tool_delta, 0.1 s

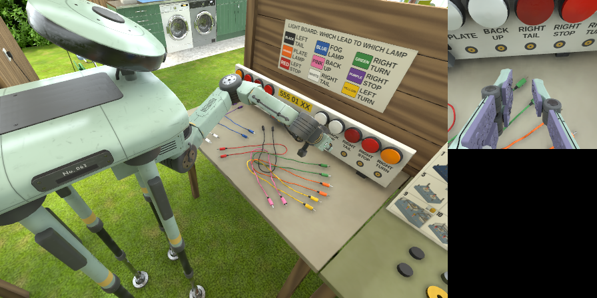R 393 570 630, 61 68 39, 53 1 -85, 24. Base. Camera 1559, -1 68 73, 100 1 0

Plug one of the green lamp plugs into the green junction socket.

R485508521483479523500 B500500500
